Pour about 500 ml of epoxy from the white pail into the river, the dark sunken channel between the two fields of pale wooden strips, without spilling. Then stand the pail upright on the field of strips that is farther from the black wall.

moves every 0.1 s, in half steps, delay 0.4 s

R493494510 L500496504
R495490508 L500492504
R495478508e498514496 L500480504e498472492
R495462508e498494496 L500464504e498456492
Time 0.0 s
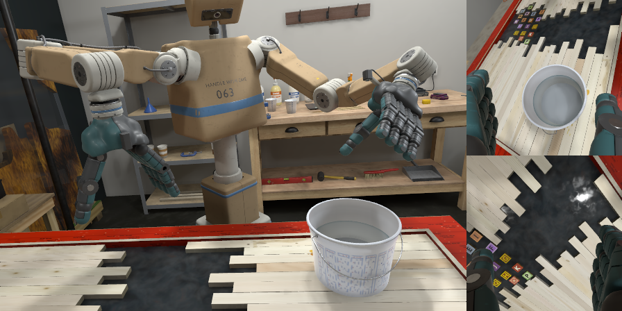C519 R433577409500600500576500565157t500404681i543593684m514593684r486593684l457593684e374500467 L579572443438564455470534589156t500597680i543407683m514407683r486407683l457407683e582554543

R493446510e499478497 L500448504e499444490
R492444512e499478497 L498446506e499444490
R492446509e498482496 L500448504e499444490
R492456509e496494495 L500458504e498448492
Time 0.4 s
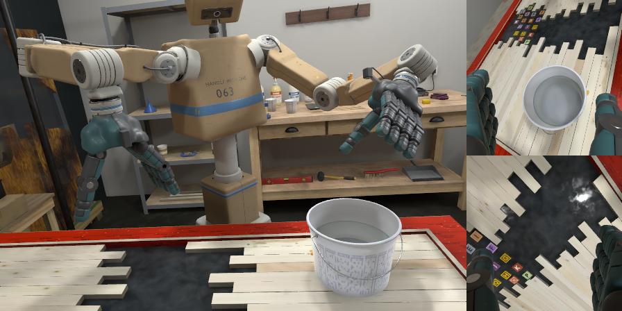C519 R433574409500600501576500565157t500404681i543593684m514593684r486593684l457593684e374499467 L579569443438564455470534589156t500597680i543407683m514407683r486407683l457407683e582553543

R493458510e496496495 L500460504e498450492
R495456508e496492495 L498458503e498450492
R493456510e496494495 L500460504e498450492
R493456510e496492495 L500458504e498448492
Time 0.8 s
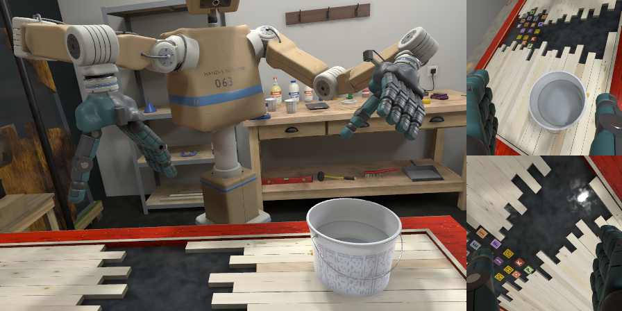C519 R433564409500600500576500565157t500404681i543593684m514593684r486593684l457593684e375488467 L579559443438564455470534589156t500597680i543407683m514407683r486407683l457407683e582543543

R493460510e496498495 L500462504e498450492
R493470510e495514492 L500472504e497456493
hold
hold
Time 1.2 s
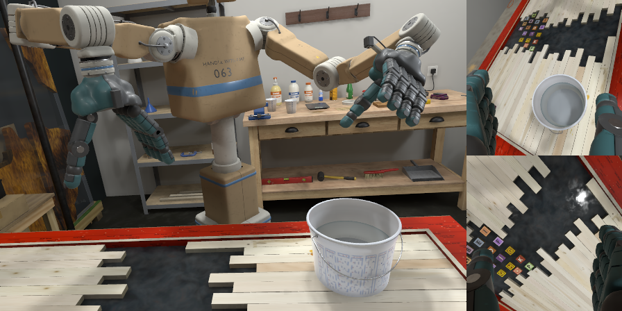C519 R433556409500600501576500565157t500404681i543593684m514593684r486593684l457593684e374480467 L579551443438564455470534589156t500597680i543407683m514407683r486407683l457407683e582535543

hold
hold
hold
R504496512499502497500t500504500i500496500m500496500r500496500l500496500
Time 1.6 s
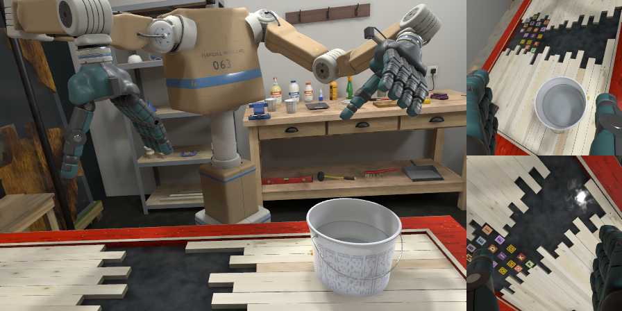C519 R433552409500600501576500565157t500404681i543593684m514593684r486593684l457593684e374476467 L579547443438564455470534589156t500597680i543407683m514407683r486407683l457407683e582529543

R515502514500506496500t500509500i500490500m500490500r500490500l500490500 L498496506
R530506517502508494500t500511500i500489500m500489500r500489500l500489500
R543508518501510491500t500510499i500489499m500489499r500489499l500489499
R556512520502514489500t500510499i500489500m500489500r500489500l500489500
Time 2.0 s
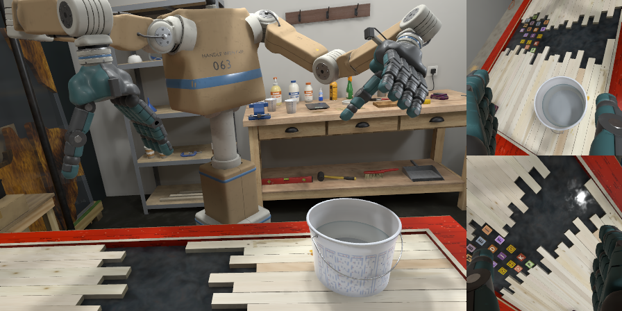C519 R434552409500600501576500565157t500404681i543593684m514593684r486593684l457593684e374476467 L579547443438564455470534589156t500597680i543407683m514407683r486407683l457407683e582529543

R567516522503516488500t500510499i500489500m500489500r500489500l500489500
R576520526503518485500t500510499i500488500m500488500r500488500l500488500
R581522526504518483500t500511500i500489500m500489500r500489500l500489500
R582522527504518483500t500511500i500489500m500489500r500489500l500489500
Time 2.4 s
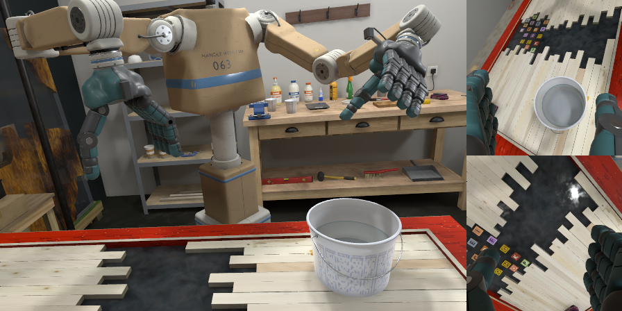C519 R442554411505600501581495559138t500416681i543579684m514579684r486579684l457579684e375487465 L579547443438564455470534589156t500597680i543407683m514407683r486407683l457407683e582529543

R584522526504520483500t500511500i500489500m500489500r500489500l500489500
R584524526504520483500t500511500i500489500m500489500r500489500l500489500
R584524526504520483500t500511500i500489500m500489500r500489500l500489500
R584524526504520483500t500511500i500489500m500489500r500489500l500489500
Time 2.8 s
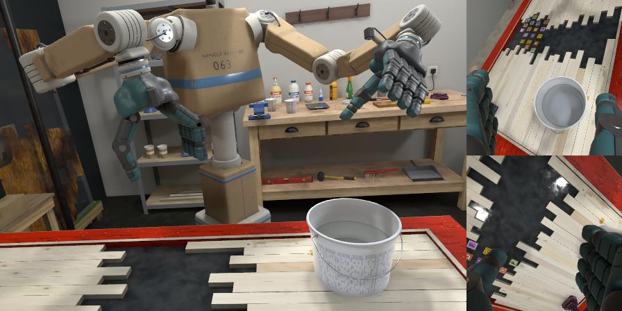C519 R459559415516599503587484547113t500427681i543565684m514565684r486565684l457565684e380506461 L579547443438564455470534589156t500597680i543407683m514407683r486407683l457407683e582529543

R582524527504518483500t500511500i500495500m500495500r500495500l500495500
R582526527504518483500t500511500i500496500m500496500r500496500l500496500
R581528526504520483500t500506500i500497500m500497500r500497500l500497500
R581528526504520483500t500501500i500498500m500498500r500498500l500498500
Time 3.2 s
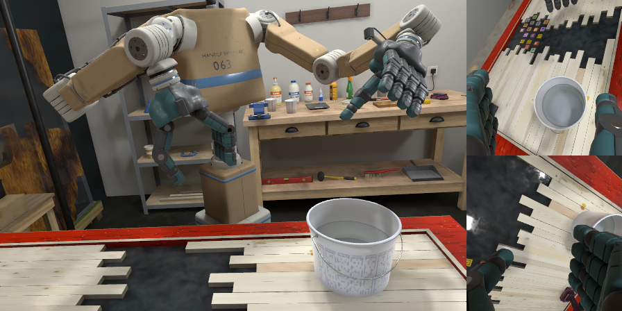C519 R478565420528596502590473533088t500439681i543552684m514552684r486552684l457552684e391525460 L579547443438564455470534589156t500597680i543407683m514407683r486407683l457407683e582529543

R582530524504520483500t500502500
R584532526504520483500t500511498i500496499m500496499r500496499l500496499
R581534526504518483500t500502500i500499500m500499500r500499500l500499500
R577536524502518482500t500501500
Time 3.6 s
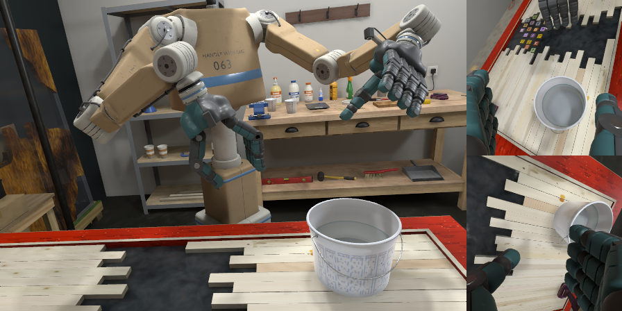C519 R496572424539592500590461518073t500448681i543547684m514547684r486547684l457547684e404542464 L579547443438564455470534589156t500597680i543407683m514407683r486407683l457407683e582529543

R574540522501520484500
R563542520501518487500i500501500m500501500r500501500l500501500
R554542516503516488500
R540540512502512489500
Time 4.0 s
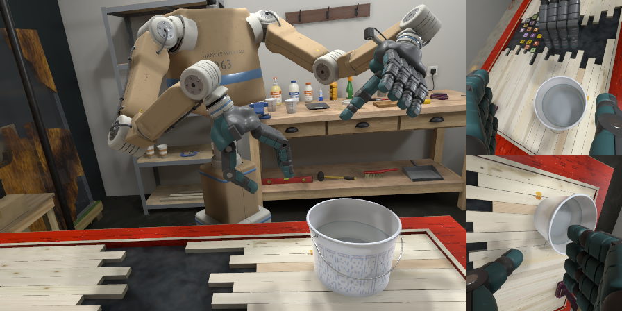C519 R514579429550587497587450504067t500452680i543545683m514545683r486545683l457545683e419557472 L579547443438564455470534589156t500597680i543407683m514407683r486407683l457407683e582529543

R531536508501510491500
R518530505500508493500
R509522504500506493500
R502510504
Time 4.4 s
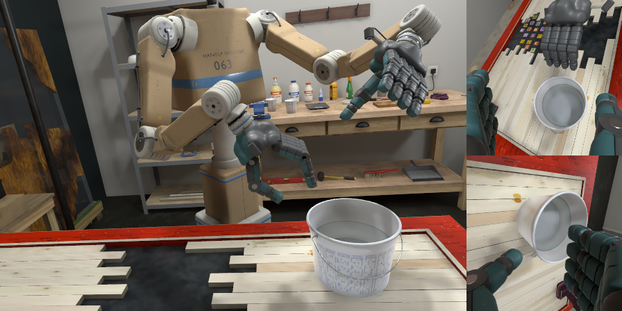C519 R528588432557582492581442492069t500452680i543546684m514546684r486546684l457546684e431568485 L579547443438564455470534589156t500597680i543407683m514407683r486407683l457407683e582529543

hold
R501496503
hold
R501500503t500501500i500498500m500498500r500498500l500498500
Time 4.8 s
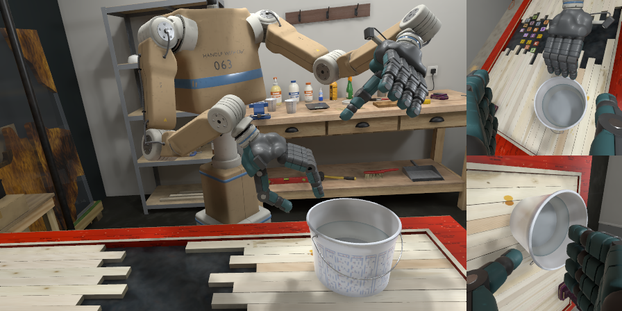C519 R531595432561579489578438487069t500452680i543546684m514546684r486546684l457546684e434572492 L579547443438564455470534589156t500597680i543407683m514407683r486407683l457407683e582529543

R503518502t500504500
R505538503t500502500i500498500m500498500r500498500l500498500
R508554503t500501500i500499500m500499500r500499500l500499500
R509562501t500507499i500496499m500496499r500496499l500496499
R509564501t500502500i500497500m500497500r500497500l500497500
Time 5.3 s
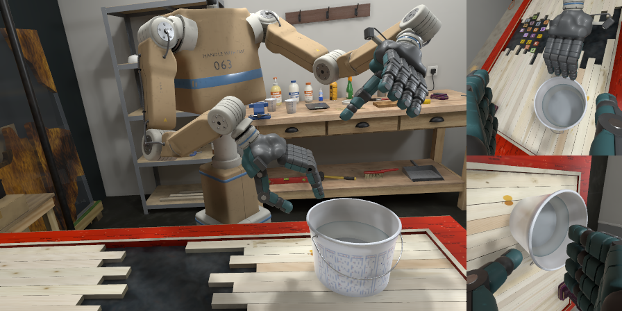C519 R532595432561578489577438487069t500452680i543546684m514546684r486546684l457546684e434572493 L579547443438564455470534589156t500597680i543407683m514407683r486407683l457407683e582529543

R508560503t500507500i500493500m500493500r500493500l500493500
R505554503t500505500i500489500m500489500r500489500l500489500
R503544502t500507500i500488500m500488500r500488500l500488500
R503530502t500511500i500495500m500495500r500495500l500495500
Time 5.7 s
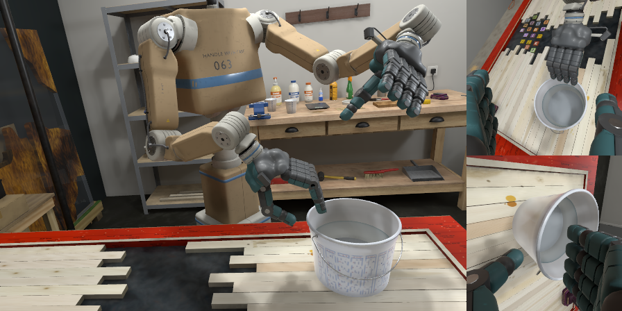C519 R533607432561579490578438487064t500454680i543544684m514544684r486544684l457544684e436574497 L579547443438564455470534589156t500597680i543407683m514407683r486407683l457407683e582529543

R501520503t500505500i500501500m500495500r500495500l500495500
R497512505t500505500m500495500r500495500l500495500
Rt500501500i500499500m500499500r500499500l500499500
Rt500507498i500496499m500496499r500496499l500496499
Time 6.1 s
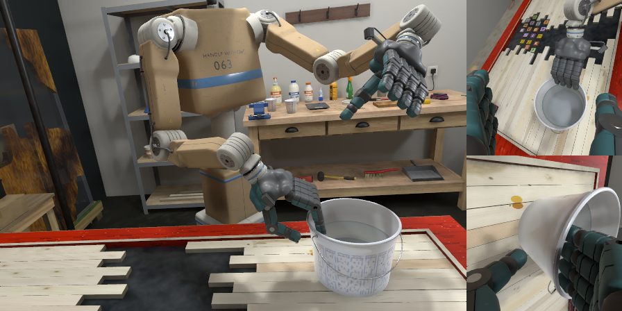C519 R535619432561578490577438487048t500460680i543534684m514534684r486534684l457534684e438575500 L579547443438564455470534589156t500597680i543407683m514407683r486407683l457407683e582529543

Rt500513496i500494498m500494498r500494498l500494498
Rt500519494i500491498m500491498r500491498l500491498
Rt500519493i500490497m500490497r500490497l500490497
Rt500517494i500489497m500489497r500489497l500489497
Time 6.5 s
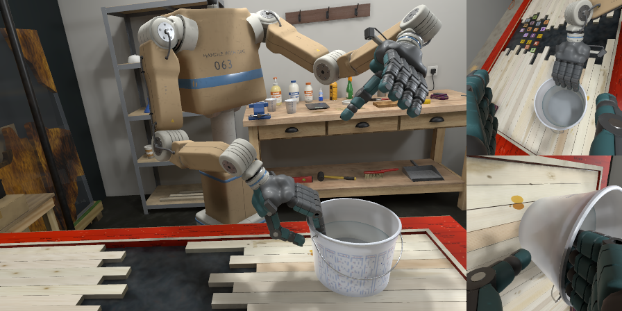C519 R536622431561578489577438487041t500466680i543532684m514532684r486532684l457532684e439575500 L579547443438564455470534589156t500597680i543407683m514407683r486407683l457407683e582529543

Rt500512496i500490498m500490498r500490498l500490498
Rt500508498i500491499m500491499r500491499l500491499
Rt500508498i500491499m500492499r500492499l500491499
Rm500491498r500491498
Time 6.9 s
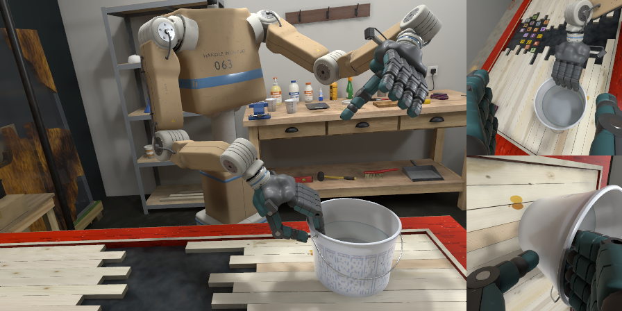C519 R536622431561579489577438486021t500481676i543527682m514527682r486527682l457527682e440575500 L579547443438564455470534589156t500597680i543407683m514407683r486407683l457407683e582529543

Rt500510497i500491498m500491498r500491498l500491498
R490504505
hold
hold
